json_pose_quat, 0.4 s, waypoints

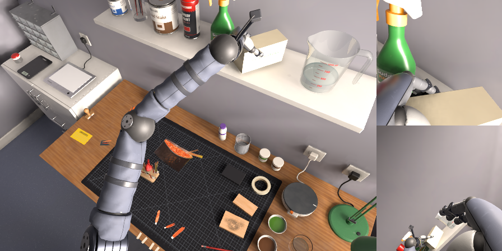R 401 -80 925, -24 97 4, 96 23 16, 96, tips 15 -12 123, 21 106 124, 4 106 125, -13 107 122, -28 104 102. L 606 684 742, 74 12 -66, 14 -99 -3, 58, tips 15 -12 125, 20 -87 128, 3 -85 126, -13 -85 122, -28 -94 107. Camera 324 69 1256, 4 57 -82, 98 -17 -8
{"right": {"position": [0.401, -0.080, 0.925], "rotation": [0.531, -0.383, -0.576, -0.489], "gripper": 0.096, "thumb": [0.015, -0.012, 0.123], "index": [0.021, 0.106, 0.124], "middle": [0.004, 0.106, 0.125], "ring": [-0.013, 0.107, 0.122], "little": [-0.028, 0.104, 0.102]}, "left": {"position": [0.606, 0.684, 0.742], "rotation": [0.040, -0.910, -0.057, -0.409], "gripper": 0.058, "thumb": [0.015, -0.012, 0.125], "index": [0.020, -0.087, 0.128], "middle": [0.003, -0.085, 0.126], "ring": [-0.013, -0.085, 0.122], "little": [-0.028, -0.094, 0.107]}}

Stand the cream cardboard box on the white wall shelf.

{"right": {"position": [0.401, -0.082, 0.925], "rotation": [0.531, -0.383, -0.576, -0.490]}, "left": {"position": [0.606, 0.683, 0.740], "rotation": [0.039, -0.909, -0.057, -0.411], "gripper": 0.043, "thumb": [0.012, -0.046, 0.117], "index": [0.020, -0.080, 0.128], "middle": [0.005, -0.065, 0.122], "ring": [-0.012, -0.081, 0.122], "little": [-0.029, -0.094, 0.107]}}
